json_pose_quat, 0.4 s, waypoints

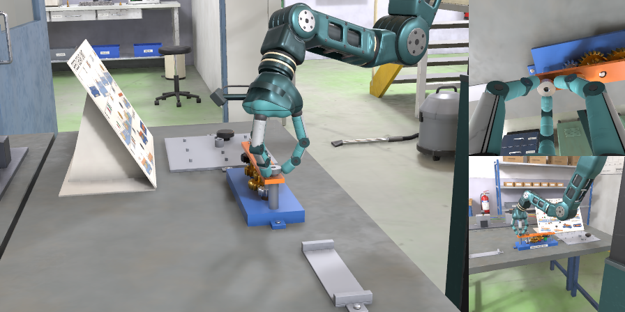R 546 99 100, 1 0 -100, -84 -54 0, 26, tips 0 -21 152, 18 11 152, -19 11 152. Camera 1050 1047 429, -40 -87 -28, -91 42 -2
{"arm": {"position": [0.546, 0.099, 0.100], "rotation": [0.000, 0.878, -0.478, 0.004], "gripper": 0.026, "thumb": [0.000, -0.021, 0.152], "index": [0.018, 0.011, 0.152], "middle": [-0.019, 0.011, 0.152]}}

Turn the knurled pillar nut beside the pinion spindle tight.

{"arm": {"position": [0.545, 0.099, 0.099], "rotation": [0.002, 0.993, -0.120, 0.003], "gripper": 0.029, "thumb": [0.000, -0.023, 0.152], "index": [0.020, 0.012, 0.152]}}
